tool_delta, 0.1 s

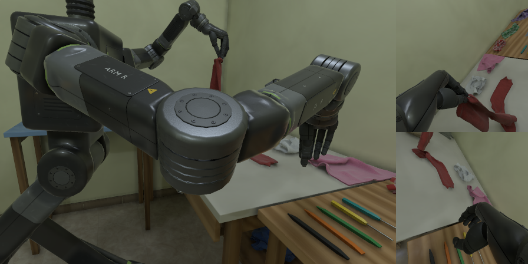R 272 197 521, 0 100 0, 42 0 91, 37, tips 15 21 124, 21 73 125, 4 73 125, -12 73 122, -28 75 109. L 93 -64 989, 17 98 -2, -98 17 3, 0, tips 13 -43 125, 22 -52 126, 1 -50 126, -12 -46 122, -28 -49 109. Base. Camera 1139, 1 26 96, 100 -4 0

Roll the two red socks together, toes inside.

R500500500500500500501t500500500i500500500m500499500r500499500l500500500 L476503500500500502500t506464482i497523489m503511494r500500500l500499500 B500500500
